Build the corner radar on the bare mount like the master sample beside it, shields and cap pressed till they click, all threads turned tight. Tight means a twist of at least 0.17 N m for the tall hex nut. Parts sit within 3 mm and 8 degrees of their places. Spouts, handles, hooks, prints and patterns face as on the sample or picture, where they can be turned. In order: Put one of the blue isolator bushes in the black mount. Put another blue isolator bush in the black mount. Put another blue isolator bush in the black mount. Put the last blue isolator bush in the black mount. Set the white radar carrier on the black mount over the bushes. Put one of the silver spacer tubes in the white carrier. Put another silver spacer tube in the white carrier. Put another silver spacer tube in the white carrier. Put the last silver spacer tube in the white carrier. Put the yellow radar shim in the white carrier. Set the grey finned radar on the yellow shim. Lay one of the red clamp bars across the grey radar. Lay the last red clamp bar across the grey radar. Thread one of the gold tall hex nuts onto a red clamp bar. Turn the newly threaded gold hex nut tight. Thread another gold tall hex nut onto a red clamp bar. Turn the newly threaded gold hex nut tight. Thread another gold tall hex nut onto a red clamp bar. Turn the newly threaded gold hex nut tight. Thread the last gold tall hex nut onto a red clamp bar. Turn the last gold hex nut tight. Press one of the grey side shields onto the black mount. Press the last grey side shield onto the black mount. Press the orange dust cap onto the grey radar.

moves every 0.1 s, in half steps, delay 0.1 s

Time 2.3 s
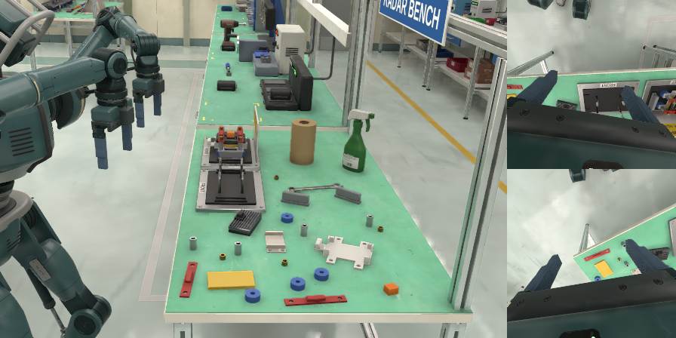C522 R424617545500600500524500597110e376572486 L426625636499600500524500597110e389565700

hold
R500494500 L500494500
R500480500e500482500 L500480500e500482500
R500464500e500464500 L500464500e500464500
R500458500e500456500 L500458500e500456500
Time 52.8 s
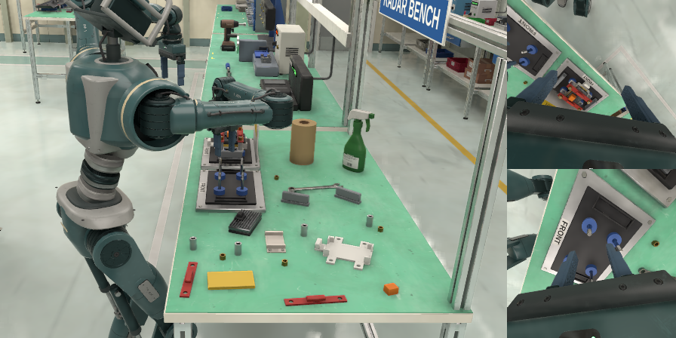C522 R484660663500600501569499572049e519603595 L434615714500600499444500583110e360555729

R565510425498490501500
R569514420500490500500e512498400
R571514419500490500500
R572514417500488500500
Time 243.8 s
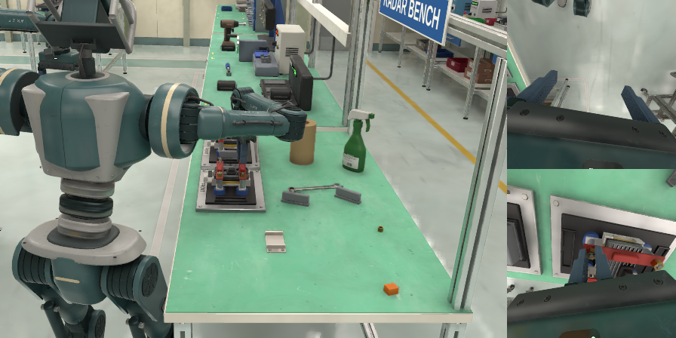C522 R494670671500600500526500403013e526612602 L357615660500600499403500523110e293555621

R503500503500614500500
R503500503500614500500
R503500501500616500500
R503500501500592500500
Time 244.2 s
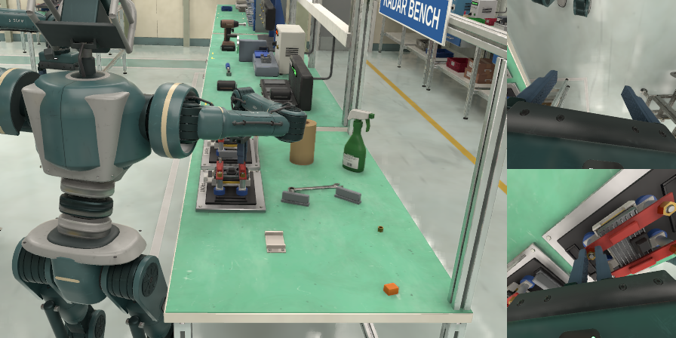C522 R495670671499600500449499414014e526613602 L357615660500600499403500523110e293555621

R503500501500550500500
hold
hold
R502500504502504499513
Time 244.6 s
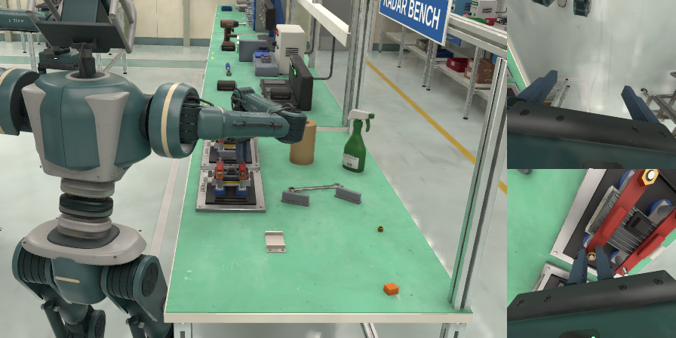C522 R495670671499600500432499427015e526614602 L357615660500600499403500523110e293555621

hold
R501500502500502500500
hold
R500498500
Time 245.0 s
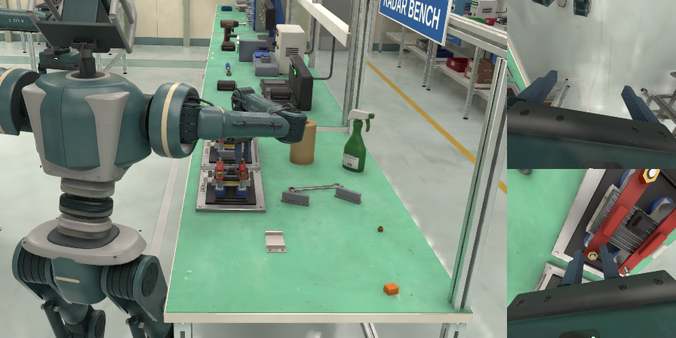C522 R495670671499600500431499428028e526614602 L357615660500600499403500523110e293555621

R500488500
R501476497500498500500
R510460489500490500500
R521454477500482500500
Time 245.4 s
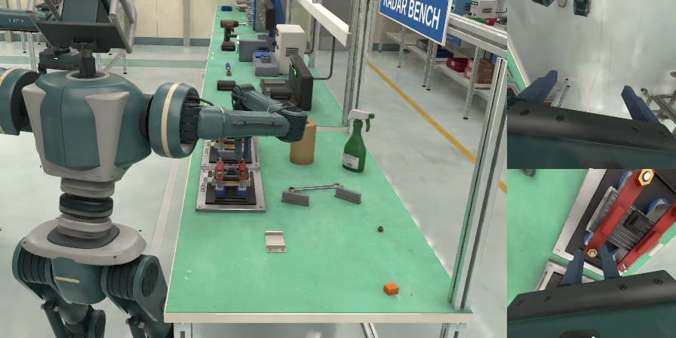C522 R496665670499600500433499426028e527612601 L357615660500600499403500523110e293555621

R535466460500470500500
R546488446500458500500
R558504434500448500500
R564512427500442500500
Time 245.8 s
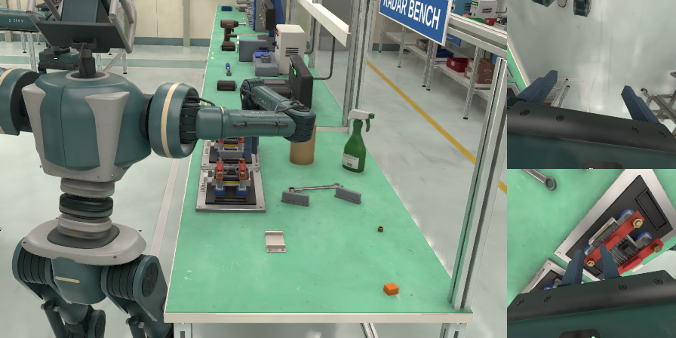C522 R505661660499600500457500410028e533609589 L357615660500600499403500523110e293555621

R567514421499438498500
R568514418497436499500
R571514419498436501500
R573514423500436500500
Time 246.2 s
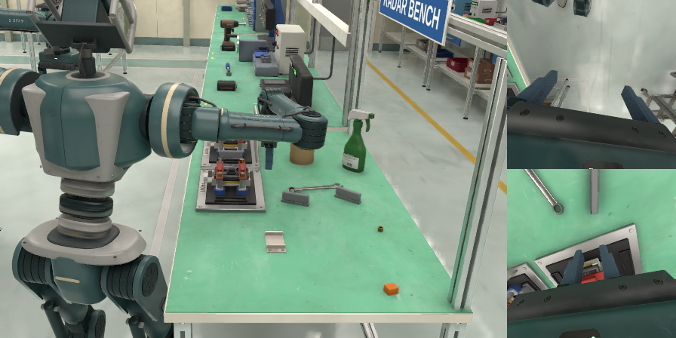C522 R520664643499600500502500400028e537606569 L357615660500600499403500523110e293555621

R573512429500438500500
R578514430498436501500
R581514432498436501500
R583514436500436500500
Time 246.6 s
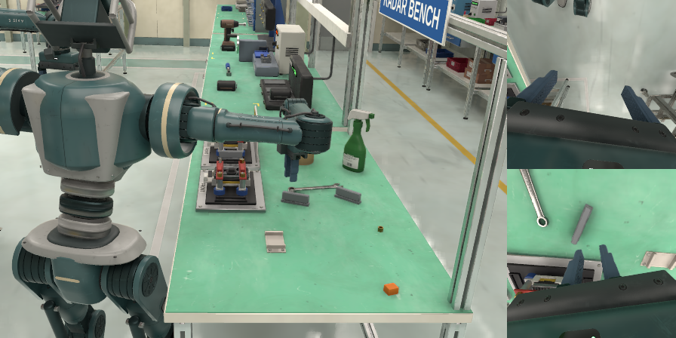C522 R537667628499600500546500411028e536602553 L357615660500600499403500523110e293555621

R585512440502436499500
R587512441500436500500
R591514443499436498500
R591514448500436500500e497498479
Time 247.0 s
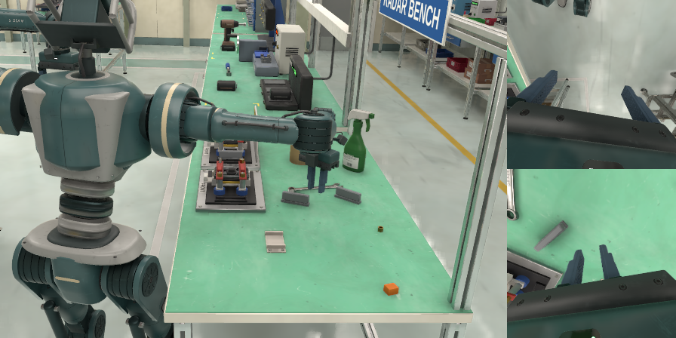C522 R555670615499600500581500441028e534598544 L357615660500600499403500523110e293555621

R594514451500434500500e500506491
R594512455500436500500
R596514454499434498500
R594514455500436500500
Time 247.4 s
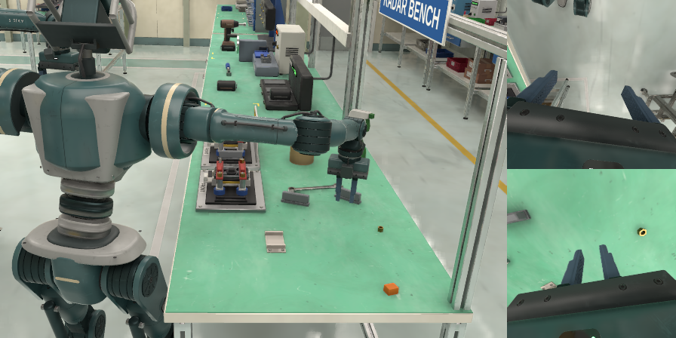C522 R576673605499600500599501484028e534599544 L357615660500600499403500523110e293555621

R588512458502440499500
R576510465502448499500
R555508475499462498500
R533504485499476498500
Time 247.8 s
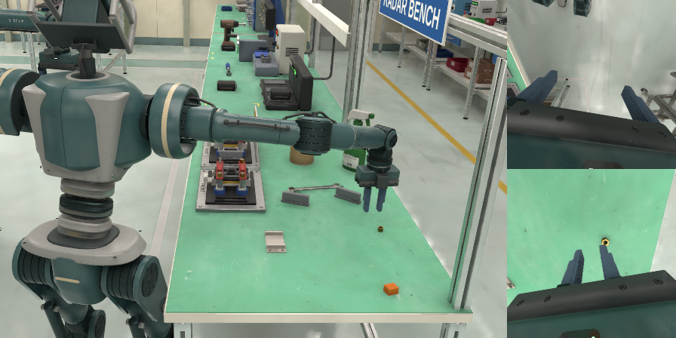C522 R591675598499600500598501521028e536602549 L357615660500600499403500523110e293555621

R516502493
R505500498500496500500
R500500500
hold
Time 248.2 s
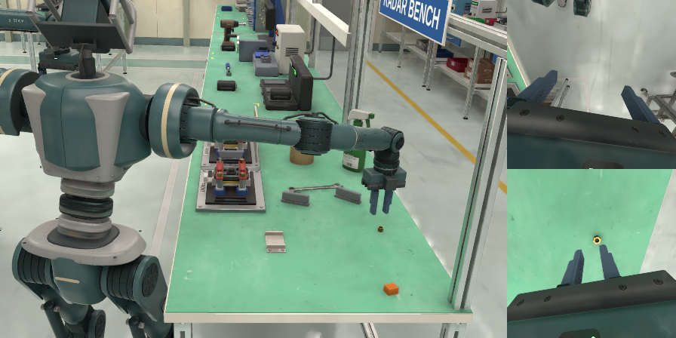C522 R593675597499600500597501526028e536602551 L357615660500600499403500523110e293555621

R500502500499504498500
R504510500499518498500
R507520501500536500500
R508532503500554500500
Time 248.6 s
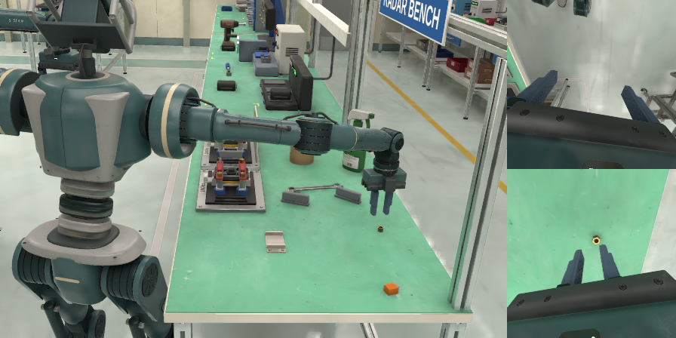C522 R594677597500600500599500513028e536603552 L357615660500600499403500523110e293555621

R510540502500562500500
R510540502500550500500
R507540501500532500500
R505534502500516500500
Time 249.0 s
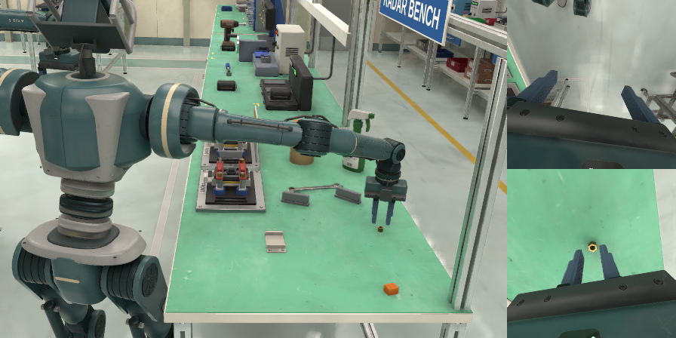C522 R596686597500600500597500478028e537606557 L357615660500600499403500523110e293555621

R503526501
R500516500
hold
hold
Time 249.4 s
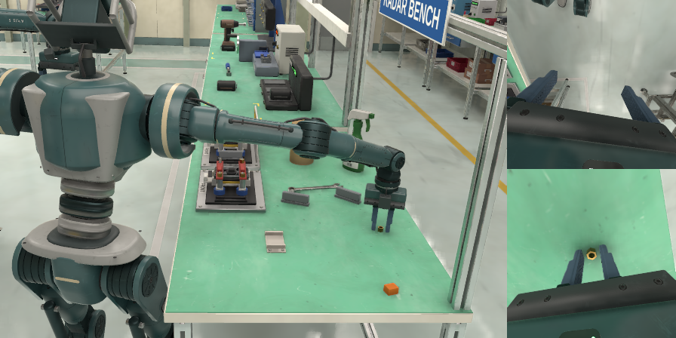C522 R596689597500600500597500475028e537608559 L357615660500600499403500523110e293555621

hold
hold
R500498500500500500472
hold
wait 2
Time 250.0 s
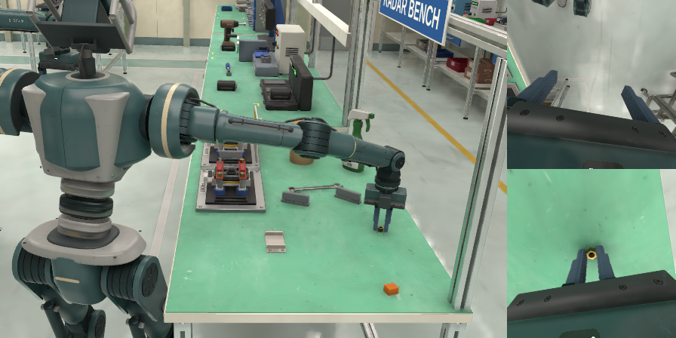C522 R596689597500600500597500475014e537608559 L357615660500600499403500523110e293555621

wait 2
R500498500
R500488500
R498474501500496500500
R491454504500480500500
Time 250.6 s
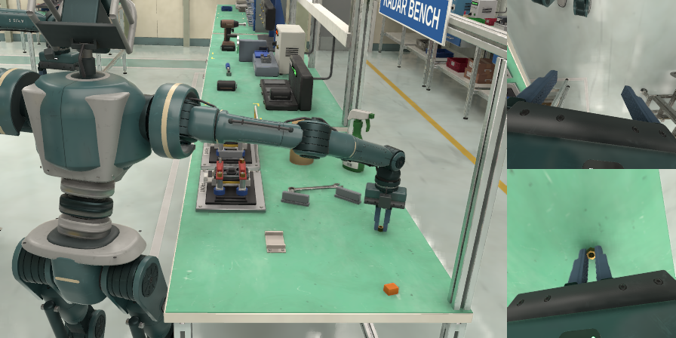C522 R596687597500600500597500476013e537607557 L357615660500600499403500523110e294555621

R483440510500462500500
R464444523500450500500
R443462535500444500500
R426478545500438500500
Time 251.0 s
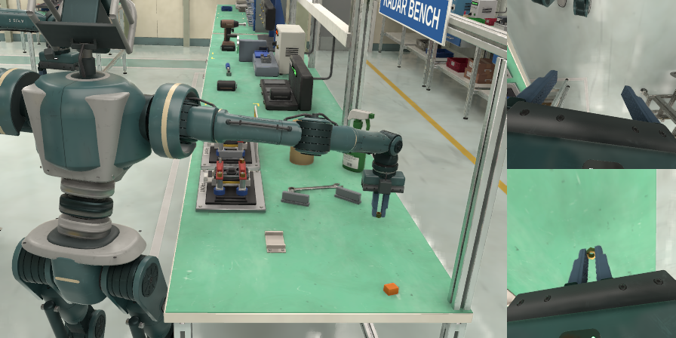C522 R591677601500600500600500504013e536602550 L357615660500600499403500523110e294555621

R416484551500434500500
R411486556501430502500
R410486554499430503500
R409486557498428501500
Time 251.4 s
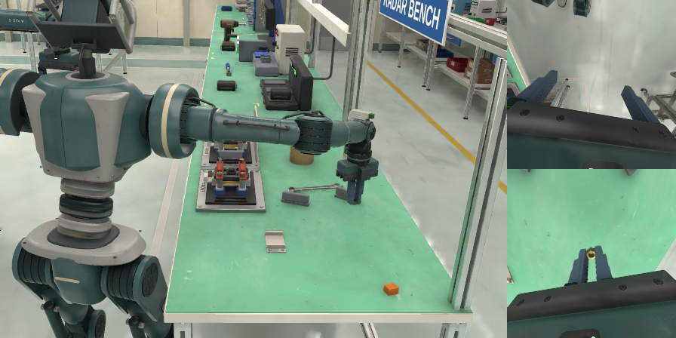C522 R573673612500600500586500552013e535600548 L357615660500600499403500523110e294555621

R409486557500428500500
R409486557501428502500
R408486555501428502500
R409486557500428500500
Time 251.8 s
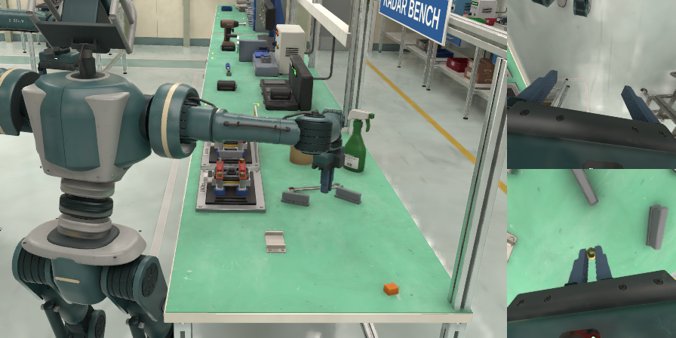C522 R553670623500600500547500588013e536602551 L357615660500600499403500523110e294555621

R411486556500430500500
R409486557498428501500e505510550 Le500500500
R409486557498428501500
R412484558500430500500
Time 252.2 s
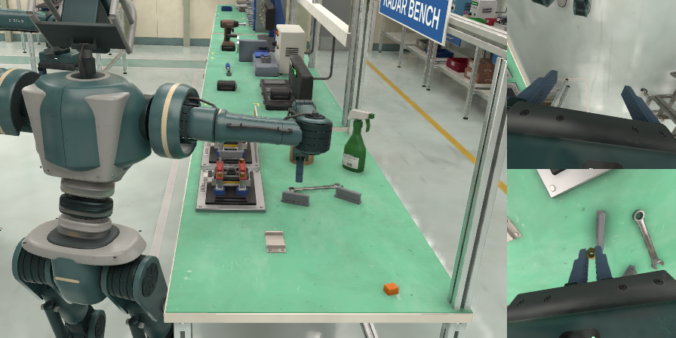C522 R534667635501600500496500600013e537604562 L357615660500600499403500523110e294555621

R409486557500430500500
R409486557500428500500
R409486557500428500500
R409486557501428502500
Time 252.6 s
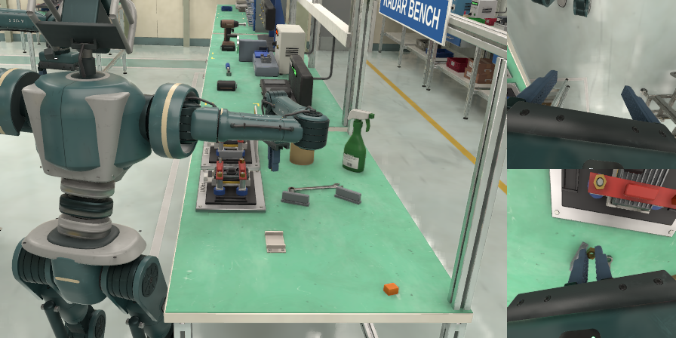C522 R515663647501600500446501584013e536607577 L357615660500600499403500523110e294555621

R411486556501428502500e479504584
R410486558500428500500e475498586
R411486556500428500500
R413486555500430500500
